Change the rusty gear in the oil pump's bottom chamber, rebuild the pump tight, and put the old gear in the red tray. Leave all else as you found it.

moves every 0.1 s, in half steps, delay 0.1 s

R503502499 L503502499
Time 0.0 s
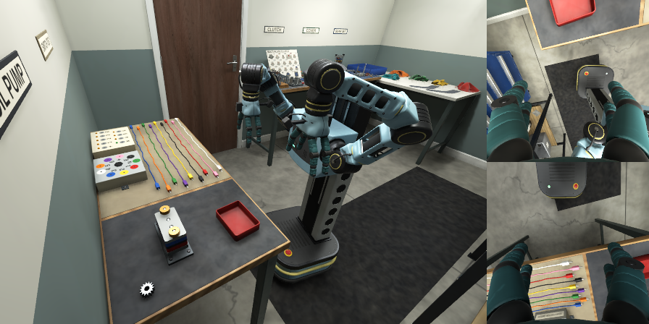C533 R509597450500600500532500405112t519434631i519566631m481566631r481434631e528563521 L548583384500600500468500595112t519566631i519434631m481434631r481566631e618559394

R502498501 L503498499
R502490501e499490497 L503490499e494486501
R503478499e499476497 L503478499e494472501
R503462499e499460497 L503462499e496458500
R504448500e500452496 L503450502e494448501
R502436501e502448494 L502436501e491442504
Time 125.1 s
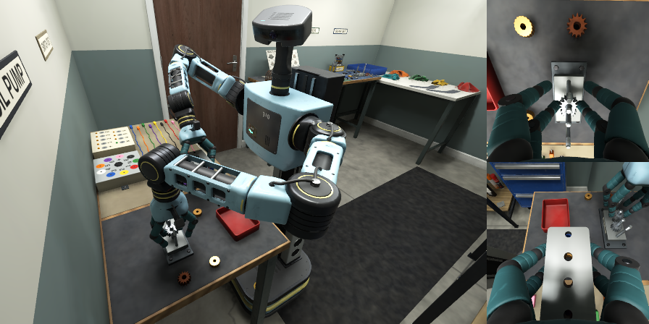C533 R471605401535575445416500446048t518469630i519533631m481532631r481468631e442542506 L461625347500600500415500447045t518530631i519470631m481481635r481522636e537571325

Ri499446467m499447467r499553468 L503522502
Ri499446467m499447467r499553468 L505516503
Ri499446467m499447467r499553468
Ri499446467m499447467r499553468
Ri499446467m499447467r498553468
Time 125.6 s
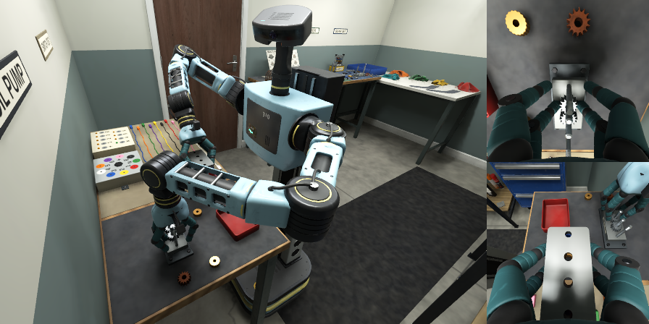C533 R471605401535575445416500446048t518469630i519533631m481532631r481468631e442542506 L461628347500600500415500447045t518530631i519470631m481481635r481522636e537572325

Ri499446467m499447467r498553468
Ri499446467m499447467r498553468
Ri499446467m498447467r498553468 Lm500511497r500488497
Ri499446467m498447467r498553468 Lm500504499r500496499
Ri498446467m498447467r498553468 Lt500501500i500499500m500499500r500501500
Ri498446467m498447467r498553468 Lt500504500i500496500m500497500r500503500
Ri498446467m498447467r498553468 Lt500506500i500494500m500495499r500505499
Ri498446467m498447467r498553468 Lm500485496r500512496
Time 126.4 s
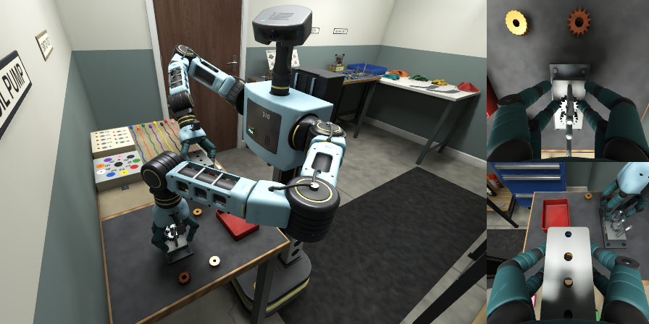C533 R471605401535575445416500446048t518469630i519533631m481532631r481468631e442542506 L461628347500600500415500447052t518534631i519466631m481477635r481526636e537572325

Ri498446467m498447467r498553468 L502500501t500499500i500499500m500487496r500513494
Ri498446467m498447467r498553468 L503490502t500495500i500504500m500492497r500506496
Ri498446467m498447467r498553468 L503474502m500499498r500500498
Ri498446467m498447467r498553468 L503448502r500496500
R502496501i498446467m498447467r498553468 L503424502
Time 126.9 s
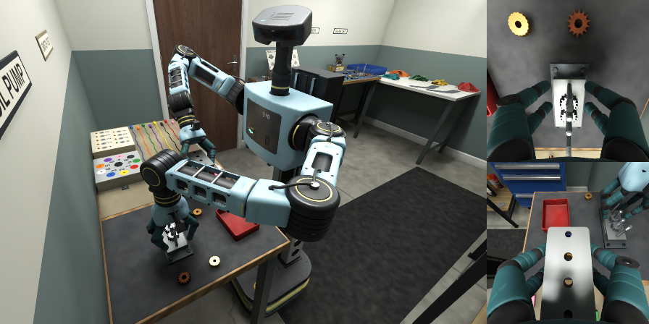C533 R471606401535575445416500446048t518469630i519533631m481532631r481468631e442542506 L461623347500600500415500447046t518531631i519468631m481469631r481533631e537571325

R500496496i498446467m498447467r498553468 L504412500m500501500
R499496487i498446467m498447467r498553468 L507414500498504499500
R495498475i498446467m498447467r498553468 L517428496498506499500
R491498461i498446467m498447467r498553468 L529448492500508500500
R488498445i498446467m498447467r498553468e484504428 L547470482500510500500
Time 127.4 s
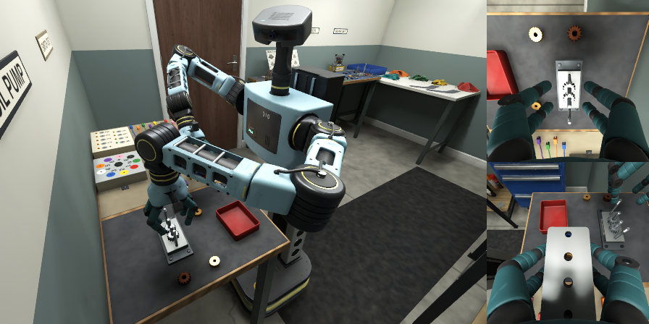C533 R469606398535575445416500446048t518469630i519533631m481532631r481468631e441542502 L463609346500600500414500449045t518530631i519469631m481469631r481531631e538565325

R486496429i498446467m498447467r498553468 L567488474500512500500
R482496413i498446467m498447467r498553468 L584500466500514500500
R476496399499502502500i498446467m498447467r498553468 L593506462500514500500
R475494391i498446467m498447467r498553468 L586512465500514500500
R473494386i498446467m498447467r498553468 L576516470500512500500
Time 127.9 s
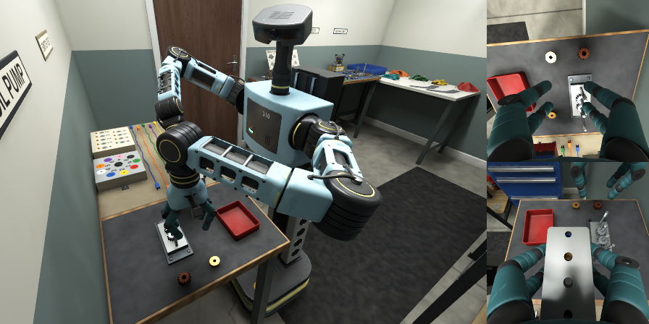C533 R464606377535576445416500446048t518469630i519533631m481532631r481468631e439542485 L479609339499600500409499458045t518530631i519469631m481469631r481531631e553566321

R474494388i498446467m498447467r498553468 L562526478501512498500
R474496396i498446467m498447467r498553468e509542389 L550534482499510497500
R479494411i498446467m498447467r498553468e513540402 L538544489499510497500
R482494424i498446467m498447467r498553468e517536411 L528552494498510499500
R486496441i498446467m498447467r498553468 L517562499500510500500
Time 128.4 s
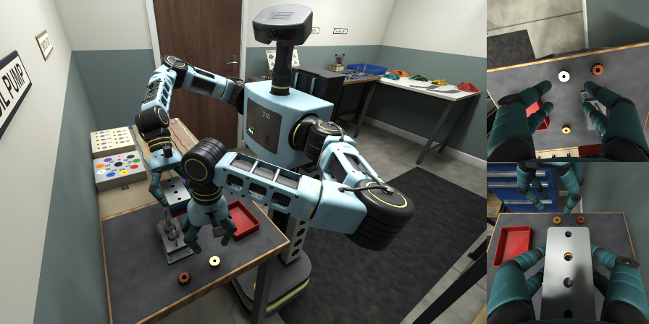C533 R460606357535576445416500446048t518469630i519533631m481532631r481468631e441548467 L487616335500600500407500464045t518530631i519469631m481469631r481531631e564569320

R489502455i498447467m498447467r498553468 L511570502500510500500
R492510471i498447467m498447467r498553468 L505564503500510500500
R496518483i498446467m498447467r498553468 L505550503500508500500
R499520494i498446467m498447467r498553468 L502530504
R502518501i498446467m498447467r498553468
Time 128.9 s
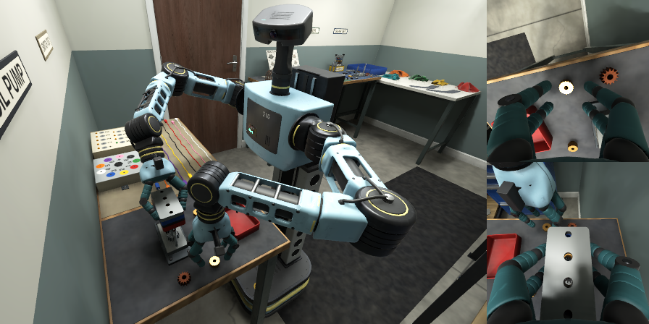C533 R458609351535575444415500447048t518469630i519533631m481532631r481468631e443552460 L488627335500600500405500470045t518530631i519469631m481469631r481531631e565573320

Ri498446467m498447467r498553468
Ri498446467m498447467r498553468
Ri498446467m498447467r498553468
Ri498446467m498447467r498553468
Ri498446467m498447467r498553468
Ri498446467m498447467r498553468
Ri498446467m498447467r498553468
Ri498446467m498447467r498553468
Ri498446467m498447467r498553468
Ri498446467m498447467r498553468
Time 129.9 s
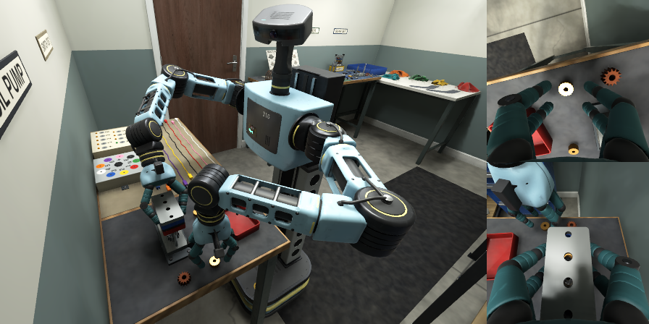C533 R458610351535575444415500447048t518469630i519533631m481532631r481468631e443553459 L488627335500600500405500470045t518530631i519469631m481469631r481531631e565573320

Ri498446467m498447467r498553468
Ri498446467m498447467r498553468
R502496508i498446467m498447467r498553468 L504500505
Ri498446467m498447467r498553468
Ri498446467m498447467r498553468
R502494508i498446467m498447467r498553468
Ri498446467m498447467r498553468
Ri498446467m498447467r498553468
Ri498446467m498447467r498553468
R501496506i498446466m498447466r498553467
R501500506i498446466m498447466r498553467 Lt500495500i500505500m500505500r500494500
R501504506502500501500i498446466m498447466r498553467
R501510506i498446466m498447466r498553467 L502500504500502500500t500495500i500505500m500505500
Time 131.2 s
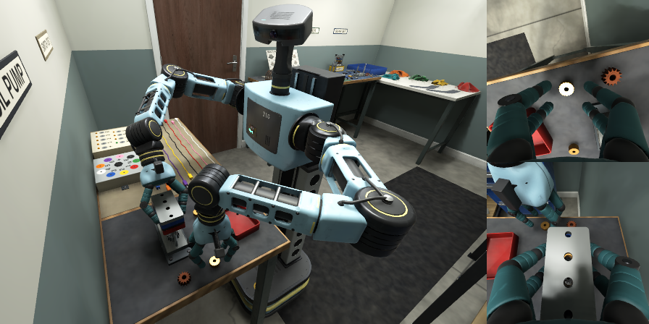C533 R458611351535575444415500447048t518469630i519533631m481532631r481468631e443553460 L488627335500600500405500470039t518527631i519472631m481472631r481528632e565573320

R501512506i498446466m498447466r498553467 Lt500496500i500505500m500505500r500495500
R503510507i498446466m498447466r498553467 Lt500495499i500507499m500507499r500492498
Ri498446466m498447466r498553467 Lt500485495i500523492m500523492r500476491
R503500507i498446466m498447466r498553467 Lt500499500i500501500m500501500r500499500
Ri498446466m498447466r498553467 Lt500503501
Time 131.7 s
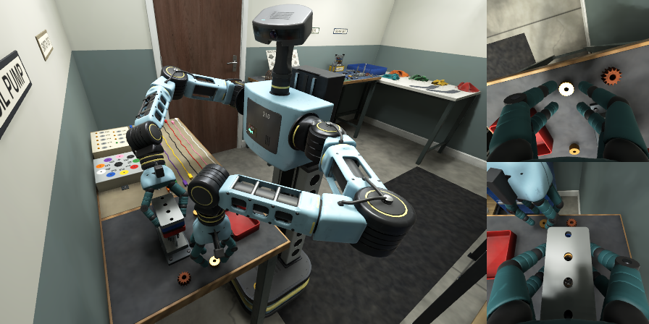C533 R458613351535576445415500447048t518469630i519533631m481532631r481468631e442554459 L488627335500600500404500471016t518517629i519485629m481485628r481514628e565573320

Ri498446466m498447466r498553467
Ri498446466m498447466r498553467
Ri498446466m498447466r498553467
R503500507i498446466m498447466r498553467
R503510507i498446466m498447466r498553467 Lr500501500
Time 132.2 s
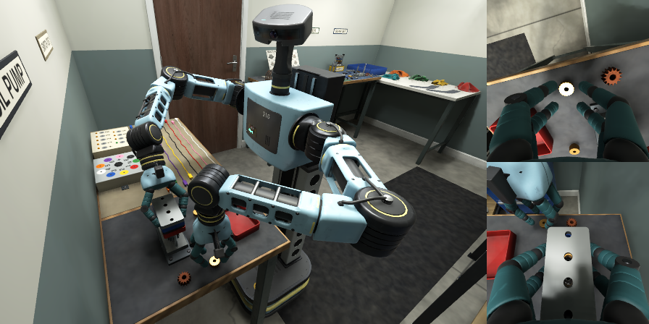C533 R458613351535576445415500447048t518469630i519533631m481532631r481468631e442554459 L488627335500600500404500471030t518523631i519477631m481477631r481522631e565573320

R503518507i498446466m498447466r498553467
R501524506i498446466m498447466r498553467
R500526507i498446466m498447466r498553467
R500528507i498446466m498447466r498553467
R502526508i498446466m498447466r498553467e501530484
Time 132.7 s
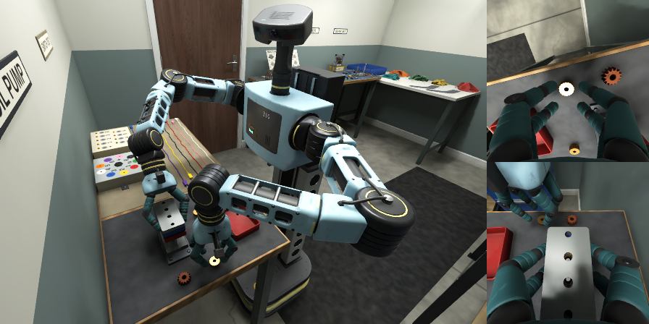C533 R458619351535576445415500447048t518469630i519533631m481532631r481468631e442557458 L488627335500600500404500471030t518523631i519477631m481477631r481523631e565573320

R503526507i498446466m498447466r498553467e502530482
R503526507i498446466m498447466r498553467e503530481
R503528507i498446466m498447466r498553467e502534482
R501524506i498446466m498447466r498553467e502532485
R503520507i498446466m498447466r498553467e502530485
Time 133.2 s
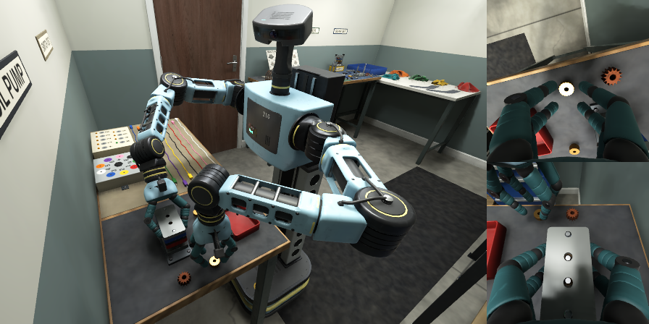C533 R458625351535576445415500447048t518468630i519532631m481532631r481468631e442560457 L488627335500600500404500471030t518523631i519477631m481477631r481523631e565573320

R503514507i498446466m498447466r498553467e502528485
Rt501536487i498446466m498447466r498553467e503522488
Ri498446466m498447466r498553467
Ri498446466m498447466r498554467
Ri498446466m498447466r498553467
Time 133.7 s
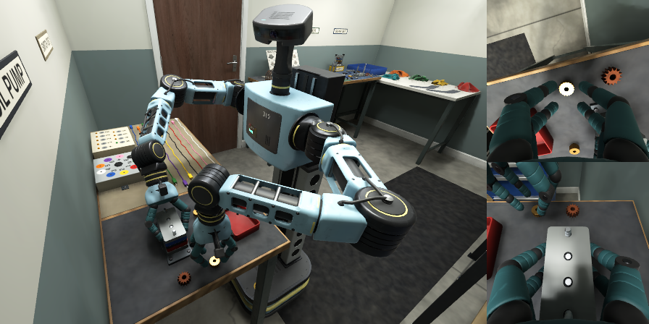C533 R458627351535576445415500447048t520468630i519532631m481532631r481468631e442561457 L488627335500600500404500471030t518523631i519477631m481477631r481523631e565573320

Ri498446466m498447466r498553467
Rt499536487i498446466m498447466r498553467
R501502506t500519496i499468489m499469489r499532489 L502506504t500495500i500505500m500505500r500494500
Rt501500500i500501500m500501500r500500501 L504516505
Rt501498500i500502500m500502500r500498500 L507526504t500495500
Rt500496500i500504500m500504500r500496500 L507532504t500495500i500505500m500505500r500494500
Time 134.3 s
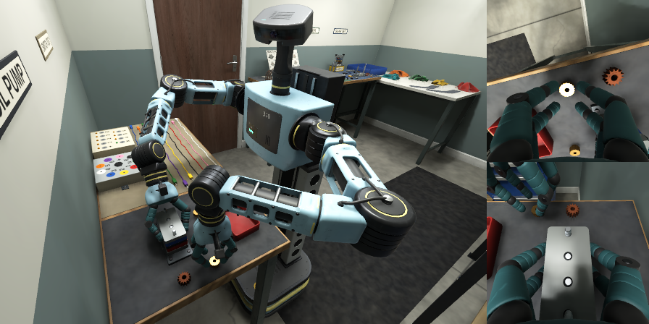C533 R458627352535576445415500447052t520467630i519535631m481534631r481466631e442561457 L488629335500600500404500471021t518518631i519481631m481481631r481518631e565573320

R502496504t499490500i500509500m500509500r500491500 L505532503t500495500i500505500m500505500r500494500
R504484505t499489500i500510500m500510500r500490499 L502528504t500495500i500505500
R504462505t499493500i500507500m500507500r500493500 L502520504t500495500i500505500m500505500r500494500
R504436505i500502500r500497500 Lt500495500i500505500m500505500r500494500
R502422508e506476499 Lt500495500i500505500m500505500r500494500
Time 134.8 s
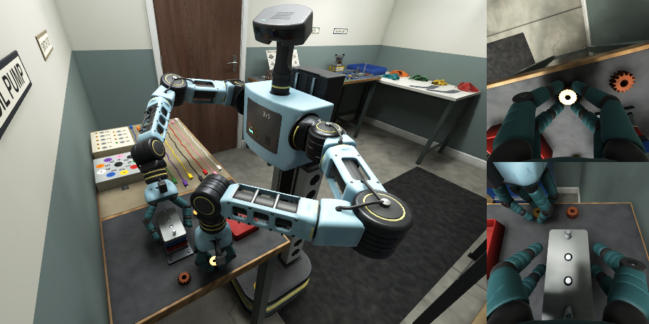C533 R458621352535576445415500447071t519456630i519544631m481543631r481456631e442559458 L489634336500600500404500471006t518511631i519488631m481488631r481509631e566575320

R500418514e505470508 Lt500495500i500505500m500505500r500494500
R498428529 Lt500495500i500505500m500505500
R493442548498500499500 Lt500497498i500504498m500504498r500495497
R488454575 L501494503t500492495i500513493m500513493r500486492
R481464604 L501484503t500484492i500523488m500523488r500476487
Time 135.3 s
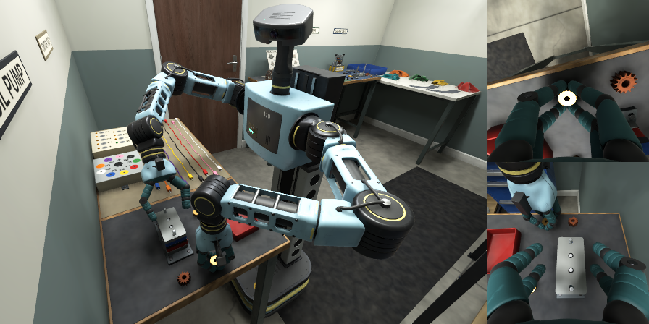C533 R456608359534575444415500447071t519456630i519543631m481543631r481456631e441550466 L489634335500600500404500471000t519506630i519493630m481493630r481505630e566575320

R476468630e476486608 L501462503499482502500t500484492i500524487m500524487r500476486
R475468648 L502438504499450502500i500522488e482480498
R474468656 L502422504499422502500e480474501
R473468661 L501416503500406500500
R473468661 L497422505500406500500
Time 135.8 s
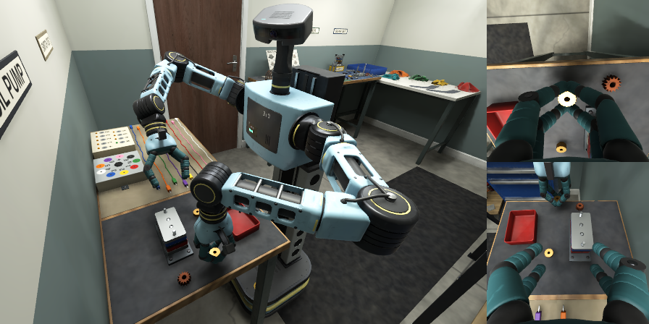C533 R450601388534575443415499447071t519456630i519543631m481543631r481456631e438546493 L489621336499600500424499435000t519504629i519493630m481493630r481504630e566571320

R472470663 L491432506501414498500
R473472654 L485444509501424498500
R477474640e533534609 L477454509500430500500
R483480612 L470462514500432500500
R489486581 L461472516500432500500
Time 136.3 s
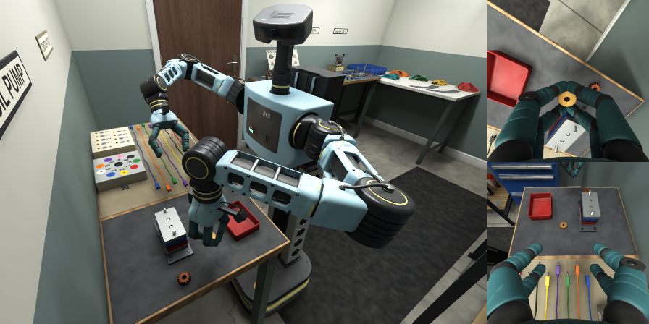C533 R445595415534575443415499447071t519456630i519543631m481543631r481456631e444552522 L484611337500600500466500406000t519504630i519493630m481493630r481504630e561568320

R495492549 L452480519500428500500e428482509
L443488523500418500500e419486512
R500500512 L431492527499404502500e410484518
L421496530499390502500
L421502530499390502500
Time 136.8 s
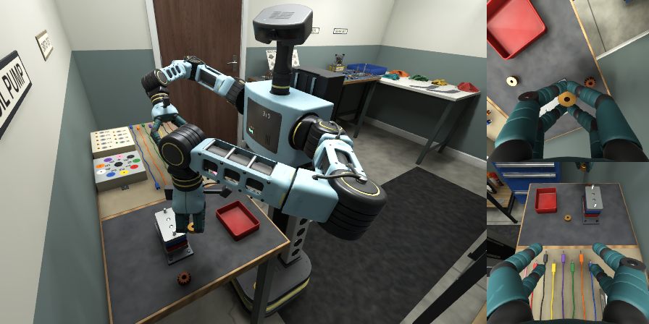C533 R444594419535575444415500447071t519456630i519543631m481543631r481456631e446555526 L472608341500600500520500402000t519504630i519493630m481493630r481504630e548565322

L432508528499402502500
L451516521501422503500
L473524513501440503500
L488522507501458503500
L498516503
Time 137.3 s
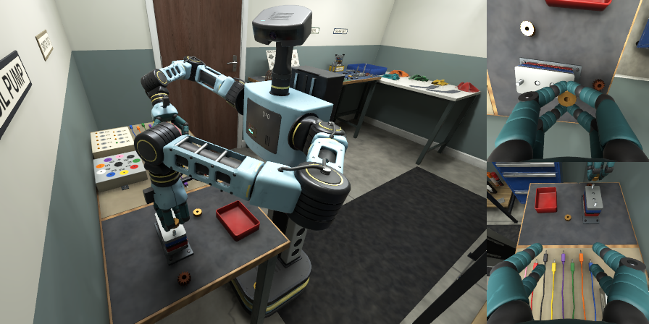C533 R444594419535575444415500447071t519456630i519543631m481543631r481456631e446555526 L462611345500600500569500428000t519504630i519493630m481493630r481504630e538565325

hold
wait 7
R504502500 L504502500
hold
hold
L503500499
